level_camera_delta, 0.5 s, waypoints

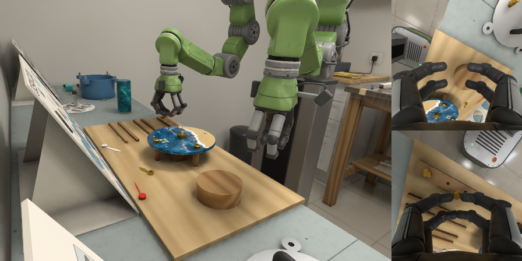R -84 286 910, 0 100 0, 89 0 -45, 10, tips 18 -12 131, 18 14 130, -18 6 130, -18 -6 129. L 157 213 481, 0 100 0, -52 0 -85, 33, tips 18 25 131, 18 -25 131, -18 -25 130, -18 24 131. Base. Camera 340, 2 35 94, 100 -6 0

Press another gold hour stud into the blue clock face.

R581469357500500500490t500504498i500493497m500496498r500505497 L500500499500500500499t500500500i500500501m500500500r500500500 B500500500
